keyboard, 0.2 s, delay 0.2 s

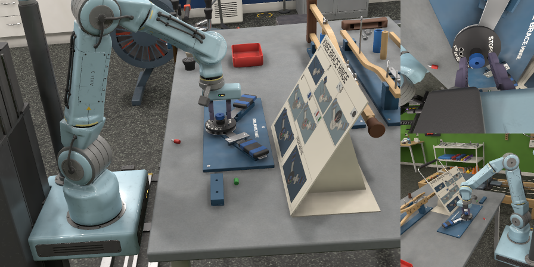R -20 667 1364, -1 100 0, 100 1 -3, 35. Base. Camera 1527, -4 47 88, 100 9 0

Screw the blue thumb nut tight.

> s1 q4
